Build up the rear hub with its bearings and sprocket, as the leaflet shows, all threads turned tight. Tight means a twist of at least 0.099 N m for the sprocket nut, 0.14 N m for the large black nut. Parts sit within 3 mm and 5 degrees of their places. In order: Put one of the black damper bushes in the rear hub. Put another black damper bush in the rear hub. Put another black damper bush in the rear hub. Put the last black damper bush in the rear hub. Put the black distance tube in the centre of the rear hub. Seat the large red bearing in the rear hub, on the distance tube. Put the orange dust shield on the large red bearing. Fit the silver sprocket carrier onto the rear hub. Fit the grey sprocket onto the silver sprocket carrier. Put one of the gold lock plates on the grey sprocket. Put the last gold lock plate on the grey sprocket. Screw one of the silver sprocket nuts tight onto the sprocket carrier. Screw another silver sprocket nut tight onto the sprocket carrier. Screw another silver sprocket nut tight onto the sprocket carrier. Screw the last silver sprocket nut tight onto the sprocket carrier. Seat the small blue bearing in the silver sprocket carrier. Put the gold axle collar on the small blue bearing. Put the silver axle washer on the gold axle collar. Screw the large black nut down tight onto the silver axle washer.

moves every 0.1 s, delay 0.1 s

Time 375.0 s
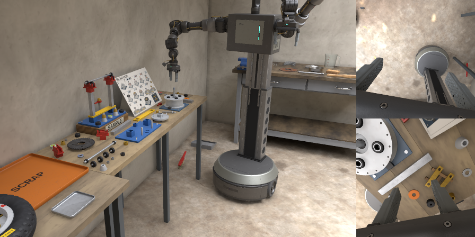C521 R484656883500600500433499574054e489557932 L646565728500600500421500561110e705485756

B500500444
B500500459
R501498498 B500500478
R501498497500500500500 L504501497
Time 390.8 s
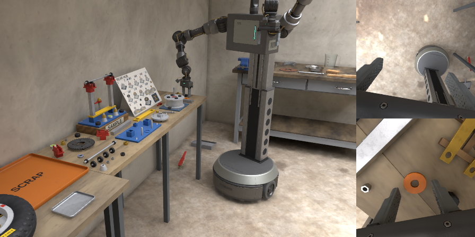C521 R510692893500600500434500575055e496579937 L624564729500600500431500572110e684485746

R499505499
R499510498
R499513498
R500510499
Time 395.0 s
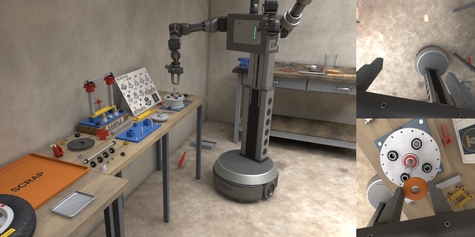C521 R487653846500600501419500558042e488560901 L624564729500600500431500572110e684485746

R497515496499499501500
hold
R500501501
hold
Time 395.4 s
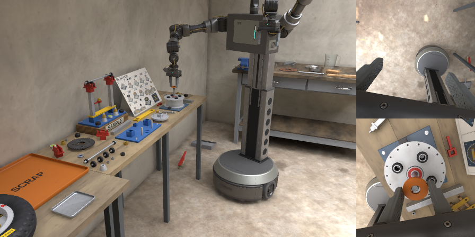C521 R485657842499600500417500556042e489562897 L624564729500600500431500572110e684485746

hold
hold
R501501500501500499500
R501502500
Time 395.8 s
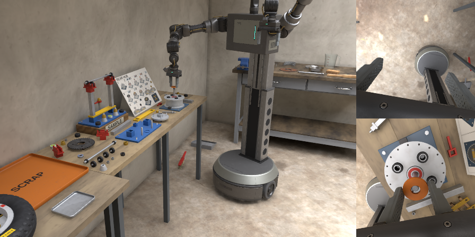C521 R485657842499600500417500556042e489562896 L624564729500600500431500572110e684485746

R501507500
R500513500
R500523500
R500531499
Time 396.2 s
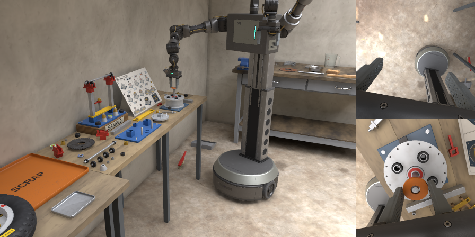C521 R485660842500600501417500556042e490564895 L624564729500600500431500572110e684485746

R500535500
R500532500e505517493
R500524500e504512494
R500516500e503508496
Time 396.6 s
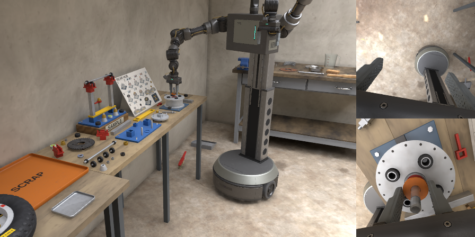C521 R485672842500600501417500556042e492571893 L624564729500600500431500572110e684485746

R500508500
hold
hold
hold
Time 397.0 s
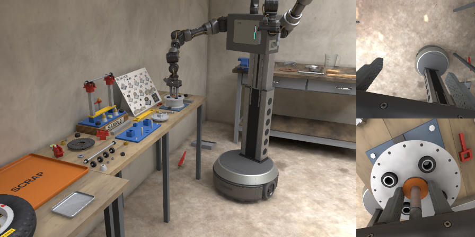C521 R485676842500600501417500556042e492573892 L624564729500600500431500572110e684485746

R500501500500500500510
R500501500500500500508
hold
hold
R500498500
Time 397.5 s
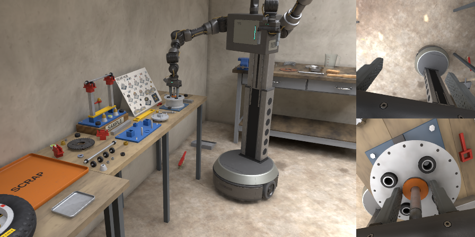C521 R485677842500600501417500556050e492573892 L624564729500600500431500572110e684485746

R501488500
R500476500
R500462500
R500455500
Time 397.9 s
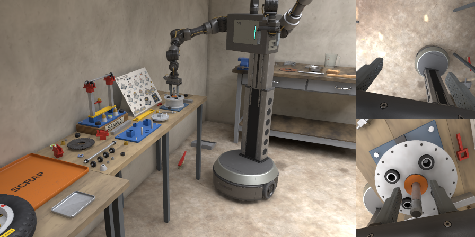C521 R485671841500600500417500556050e491571893 L624564729500600500431500572110e684485746

R500458500
R500470501e496480504
R500484500
hold
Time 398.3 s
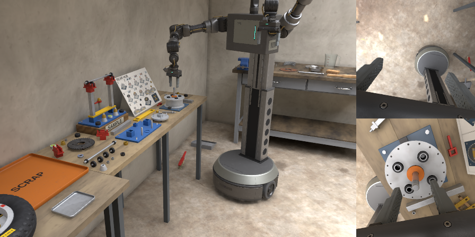C521 R485656842500600500417500556050e489562896 L624564729500600500431500572110e684485746

hold
R500500500
hold
B503500504
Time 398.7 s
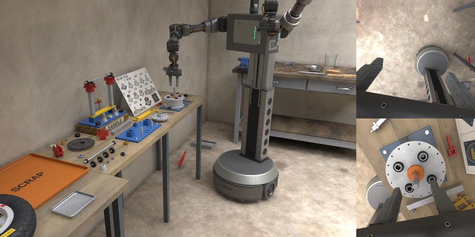C521 R485656841500600501417500556050e489561896 L624564729500600500431500572110e684485746

B510500516
B521501534
R500501496 L500502496 B531501550
B539502561
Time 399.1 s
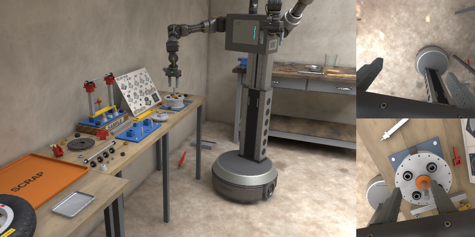C521 R484655829500600500414500551050e485561886 L630563726500600499426500567110e687485746

R500502494 B543503568
L501501498 B543503570
B540502563
B534502553
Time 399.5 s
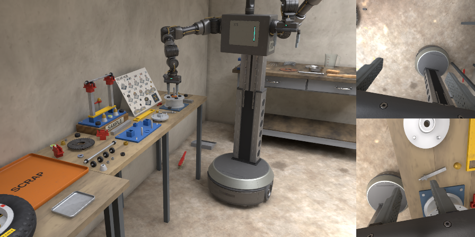C521 R484656784500600501406500533050e475561843 L647565711500600500414500552110e700485744

R500498504 B526501541
L499498503 B515501525
hold
R499499504 L498498503
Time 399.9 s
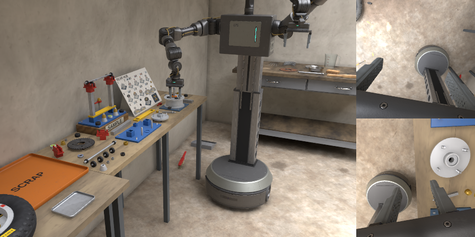C521 R488656762500600501403500523050e473561815 L658565706500600500410500543110e708485744

hold
hold
hold
hold
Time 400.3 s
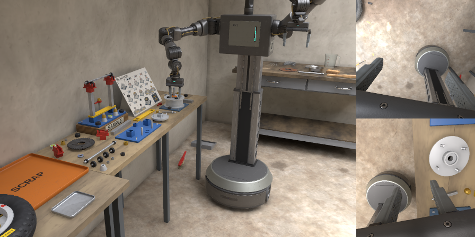C521 R488655764500600500403500524050e472561815 L657564708500600500410500543110e708485744

hold
hold
hold
hold
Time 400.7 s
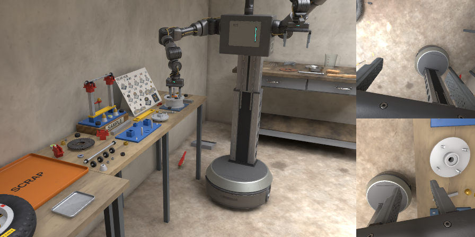C521 R488656763500600501403500523050e472561815 L657564707500600500410500543110e708485744

hold
R492506501500503500504
R482512503500507500500
R470519507500512500500
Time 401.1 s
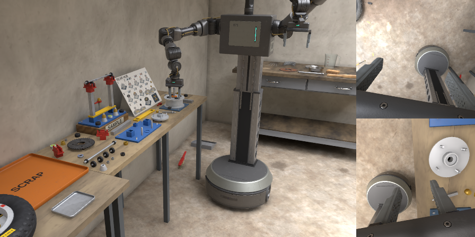C521 R486657763500600501403500526052e472561815 L657564707500600500410500543110e708485744

R462523509500514500500
R458526510499516500500
R458528509499516500500
R463531507499514501500
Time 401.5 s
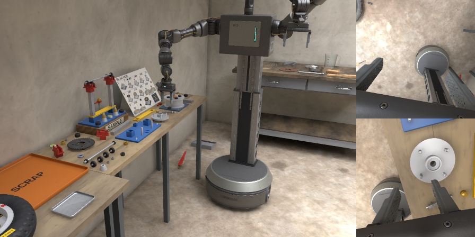C521 R472666767500600500410500544054e471566819 L657564707500600500410500543110e708485744

R470533506500511501500
R483530504500507501500
R492524502
R498513500
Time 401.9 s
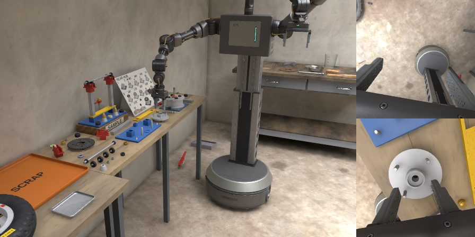C521 R462678769500600500417500555054e473574819 L657564707500600500410500543110e708485744

R500505500
hold
hold
hold
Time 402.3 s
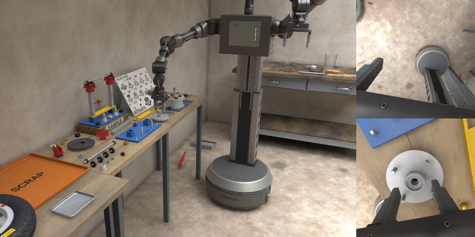C521 R462680769500600500417500555054e475576818 L657564707500600500410500543110e708485744

R501505499
R501511499500500499500
R502515499
R500514500
R501514500
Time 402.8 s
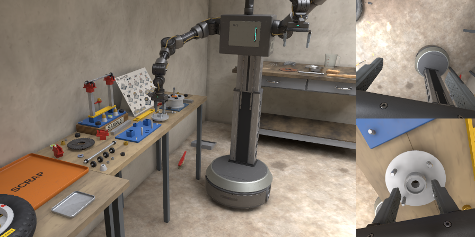C521 R462684769500600500417500555054e476579817 L657564707500600500410500543110e708485744

R500512500
R500508500
hold
hold
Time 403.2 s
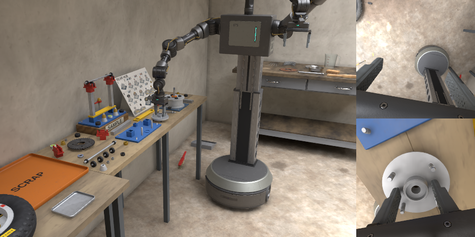C521 R462688769500600500417500555054e479582815 L657564707500600500410500543110e708485744

R500499500500500500460
R500499500500500500460
R500500500500500500460
R500500500500500500460
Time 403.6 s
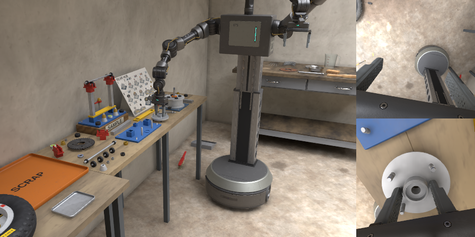C521 R462688769500600500417500555042e479582815 L657564707500600500410500543110e708485744

R500500500500500500490e500497499
R500500500500500500490e500496499
R500500500500500500490
hold
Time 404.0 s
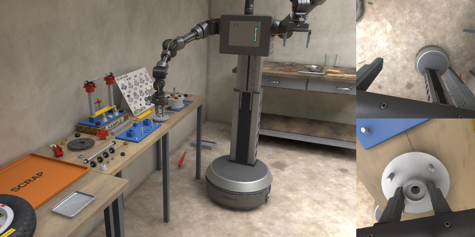C521 R462688769500600500417500555040e479581815 L657564707500600500410500543110e708484744

hold
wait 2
R500487500
R500472500
R499454500
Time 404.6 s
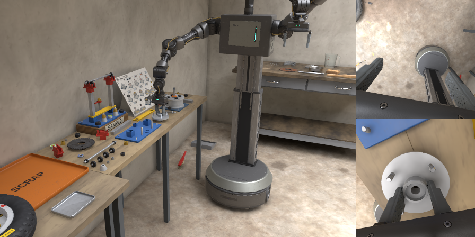C521 R462686769500600500417500555040e478581815 L657564707500600500410500543110e708485744

R501446505
R503446518500498500500
R505452532500497500500e474467541
R506462545500496500500
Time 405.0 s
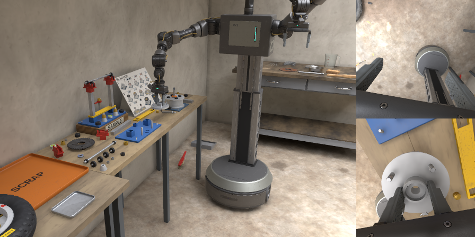C521 R463667772500600500416500554040e470569823 L657564707500600500410500543110e708484744

R507468550500496499500
R507470553501495499500
R508470552501495499500
R508470552500495500500
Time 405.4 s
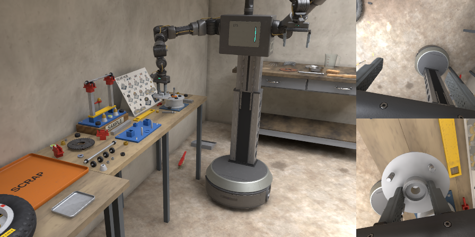C521 R465655791500600500413500549040e462560843 L657564707500600500410500543110e708485744

R508472550500496500500
R507477541500497500500
R505482530501498499500
R503490516
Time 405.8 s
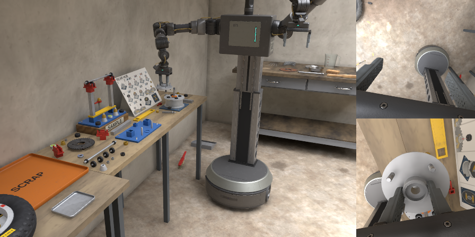C521 R468645809500600500410500545040e460555863 L657564707500600500410500543110e708485744

R501496506
R500499500500499500500
hold
hold
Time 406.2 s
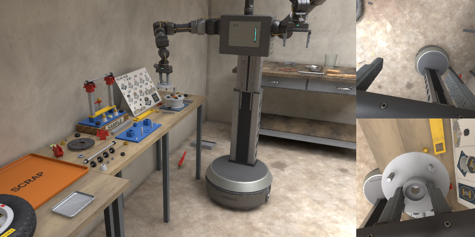C521 R468644811501600501410500543040e460554867 L657564707500600500410500543110e708485744

hold
hold
B499500500
B492500501
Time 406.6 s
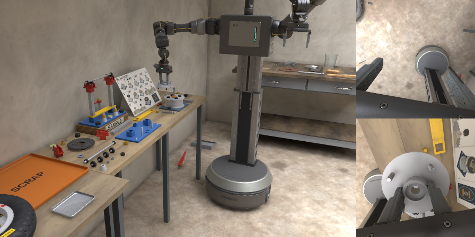C521 R468644812501600500410500543040e460554867 L657564707500600500410500543110e708485744

R501498500 B478500503
B462500507
B450499514
B443498516
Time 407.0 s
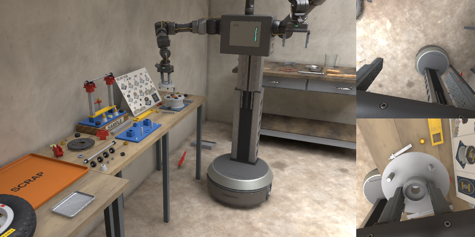C521 R472645821501600501410500544040e464554876 L659565714501600501410500544110e710485750

B442498515
B448498511
B460498508
B475498506
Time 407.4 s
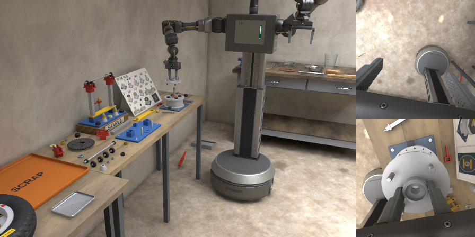C521 R485643840500600500409500542040e473554893 L675564739500600499409500541110e723485774

hold
hold
hold
hold
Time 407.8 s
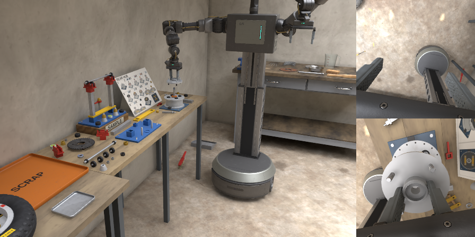C521 R486644841501600500409500541040e476554896 L677564742500600500408500540110e727485781

hold
hold
hold
hold
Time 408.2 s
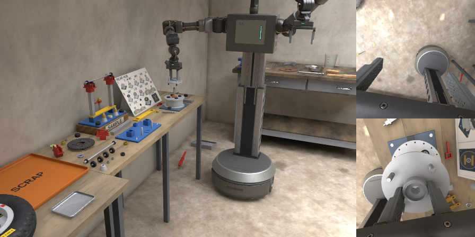C521 R486643842501600500409500541040e476554896 L677564742500600500409500541110e726485780

hold
hold
hold
R500504501 B500500500
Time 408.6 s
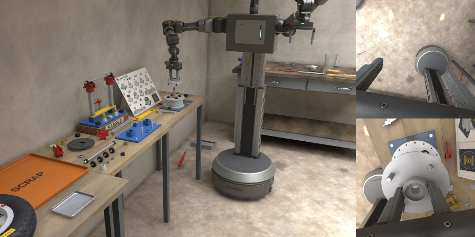C521 R486644841501600501409500541040e476554897 L677564741500600500409500541110e726485780

R499510501
R499513501
R500511500
R500506499
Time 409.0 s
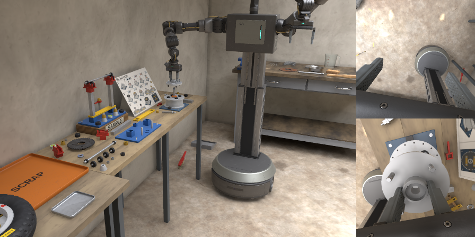C521 R485648842501600500409500541040e476555896 L677564742500600500409500541110e726485780

hold
R501498501
hold
hold
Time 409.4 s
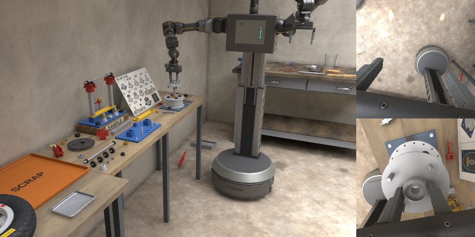C521 R485649842501600501409500541040e476556896 L677564742500600500409500541110e726485780

hold
R500500500500500501500
R501502500
R501508500
R501513500
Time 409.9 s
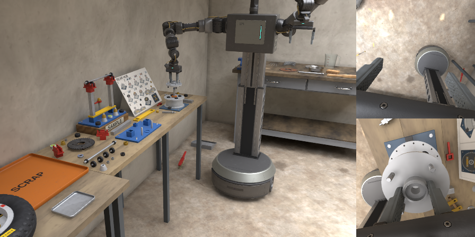C521 R485650842500600501409500541040e476556896 L677564742500600500409500541110e726485780

R500515500
R500514500
R500516500
R501521500
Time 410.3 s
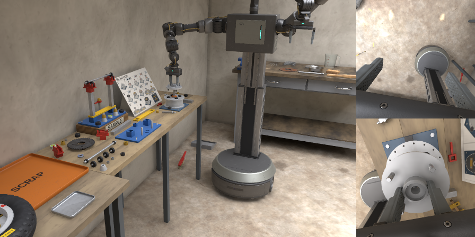C521 R485655842500600501409500541041e476559894 L677564742500600500409500541110e726485780

R501523500
R501522500
R500517500
R500511500
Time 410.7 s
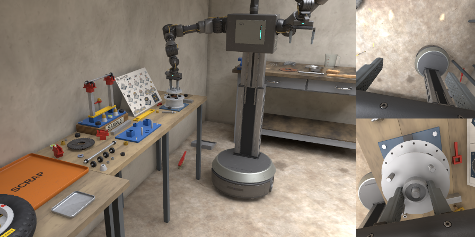C521 R485664842500600501409500541041e477563892 L677564742500600500409500541110e726485780

R500508500
R500508500
R500509500
R500509500
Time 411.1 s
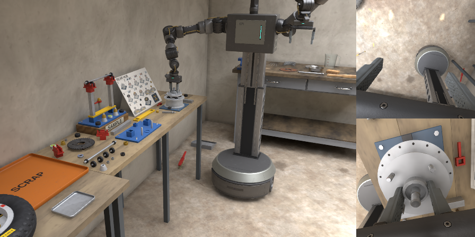C521 R485669842500600500409500541041e477565891 L677564742500600500409500541110e726485780

hold
hold
R500499500
hold
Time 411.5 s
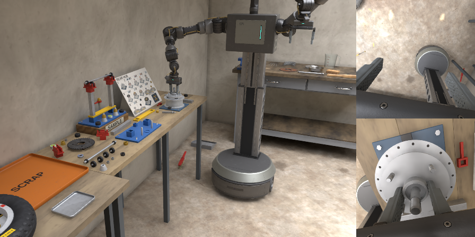C521 R485671842500600501409500541041e477566890 L677564742500600500409500541110e726485780

hold
R500500500500500500510
R500500500500500500508
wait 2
R501493500
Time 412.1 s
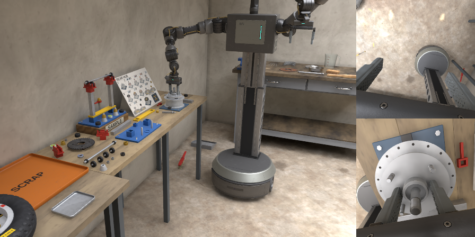C521 R485671842500600500409500541049e477566890 L677564742500600500409500541110e726485780

R501480500e498489504
R499463500e497481508
R497450501e496474514
R485456501
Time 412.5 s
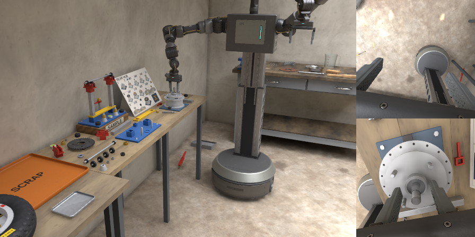C521 R485665842500600501409500541049e477563892 L677564742500600500409500541110e726485780

R466477502
R455498502500501500464
R459508502
R472508501
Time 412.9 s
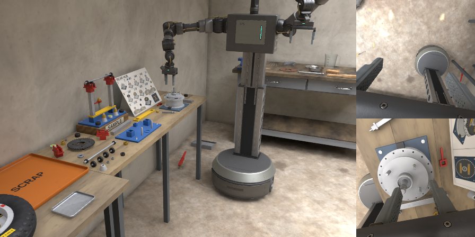C521 R475654842500600500409500541049e476557896 L677564742500600500409500541110e726485780

hold
hold
hold
hold
